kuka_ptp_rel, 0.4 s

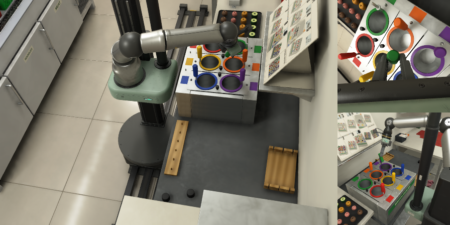R joints -28 44 82 92 -16 71 -20, 26 505 352, -48 3 -87, 70 61 -37, 22. Torso joints 463. Base. Camera 1207 606 1501, -56 -21 -80, -21 97 -11

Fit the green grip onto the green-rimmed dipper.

PTP_REL {A1 -9.85, A2 -0.39, A3 0.96, A4 2.11, A5 -7.35, A6 -14.13, A7 -2.50}
GRIP(0.4)
